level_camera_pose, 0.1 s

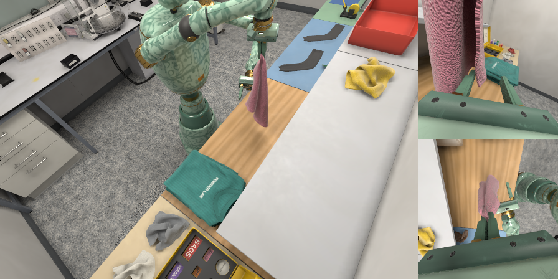R 154 541 771, 5 100 -4, -93 6 37, 3. L 94 778 766, -28 22 -93, -96 -1 29, 54. Base. Camera 1054, -10 82 56, 99 12 0
R538635443505600496407506537003 L523695442472522407404499529054 B500500500

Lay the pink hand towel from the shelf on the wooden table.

R538635443505600496407506537000 L524695441472522407404499529014
